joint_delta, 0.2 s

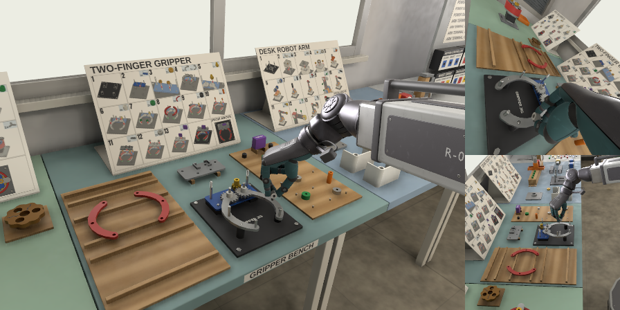R joints 14 76 34 38 -60 -73, 604 -31 59, 1 2 -100, 72 69 2, 3, tips 14 39 122, 24 61 123, 6 52 122, -8 30 73, -17 31 66. Torso joints 637. Base. Camera 83 401 510, 75 -45 -48, -49 -87 5

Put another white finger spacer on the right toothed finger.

R500496501502503497497t501507498i499495499m500498499r500499496l501500497 B500500500
